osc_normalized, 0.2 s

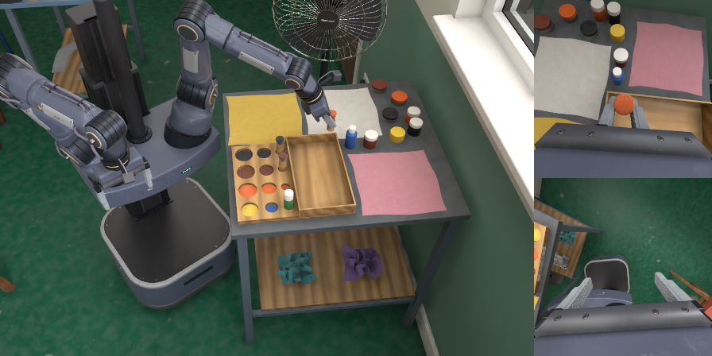R 396 -204 216, 0 0 -100, 0 -100 0, 110. L 452 441 141, 24 44 -87, 87 -49 0, 23. Base. Camera 1276 -413 1238, -52 39 -76, 60 80 -1

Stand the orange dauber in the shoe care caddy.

[0.000, -0.002, 0.000, 0.000, 0.000, 0.000, -1.00, 0.060, -0.269, -0.009, -0.007, 0.004, -0.014, 0.66, 0.000, 0.000, 0.000]
